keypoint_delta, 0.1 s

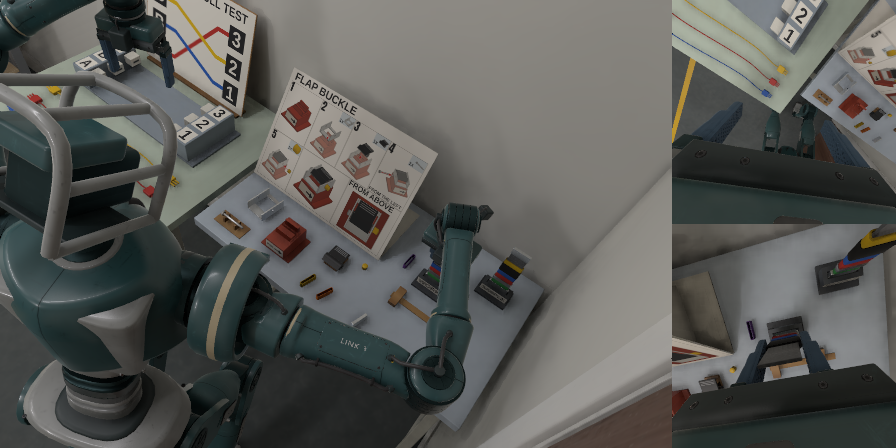R 336 889 584, 17 96 21, 78 0 -62, 45. L -324 649 834, 0 100 0, 96 0 -28, 110. Base. Camera 1011, 8 80 60, 99 -11 0

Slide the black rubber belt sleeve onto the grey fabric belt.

R500505500489499509511499491 L500500500 B500500500
